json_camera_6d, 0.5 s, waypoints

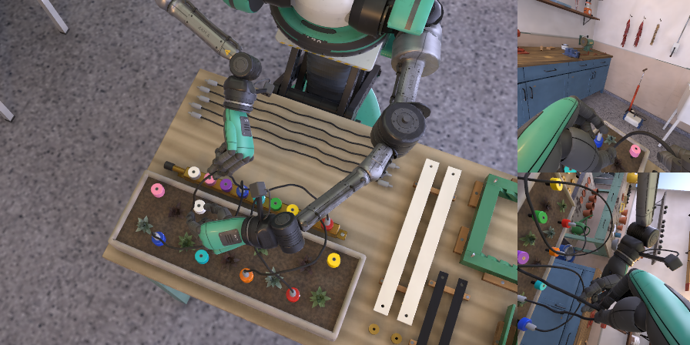R -89 -4 1176, -66 64 40, 54 77 -34, 0, tips 14 41 126, 16 56 127, 7 45 66, -10 42 59, -22 41 53. L -124 84 1202, -44 -34 83, 85 -45 27, 11, tips 15 -29 124, 16 -66 126, 6 -44 74, -10 -40 66, -22 -40 59. Base. Camera 1413, -7 -36 -93
{"right": {"position": [-0.089, -0.004, 1.176], "rotation": [0.521, 0.006, 0.854, 0.542, 0.770, -0.336], "gripper": 0.000, "thumb": [0.014, 0.041, 0.126], "index": [0.016, 0.056, 0.127], "middle": [0.007, 0.045, 0.066], "ring": [-0.010, 0.042, 0.059], "little": [-0.022, 0.041, 0.053]}, "left": {"position": [-0.124, 0.084, 1.202], "rotation": [-0.289, -0.824, -0.487, 0.850, -0.455, 0.265], "gripper": 0.011, "thumb": [0.015, -0.029, 0.124], "index": [0.016, -0.066, 0.126], "middle": [0.006, -0.044, 0.074], "ring": [-0.010, -0.040, 0.066], "little": [-0.022, -0.040, 0.059]}, "base": [0.000, 0.000, 0.000]}

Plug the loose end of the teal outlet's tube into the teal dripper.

{"right": {"position": [-0.089, -0.004, 1.176], "rotation": [0.521, 0.006, 0.854, 0.542, 0.770, -0.336], "gripper": 0.000, "thumb": [0.016, 0.053, 0.123], "index": [0.018, 0.043, 0.123], "middle": [0.007, 0.045, 0.066], "ring": [-0.010, 0.042, 0.059], "little": [-0.021, 0.041, 0.052]}, "left": {"position": [-0.136, 0.062, 1.215], "rotation": [-0.286, -0.823, -0.491, 0.854, -0.452, 0.259], "gripper": 0.011, "thumb": [0.015, -0.028, 0.124], "index": [0.015, -0.067, 0.126], "middle": [0.006, -0.043, 0.074], "ring": [-0.010, -0.041, 0.066], "little": [-0.022, -0.040, 0.060]}, "base": [0.000, 0.000, 0.000]}
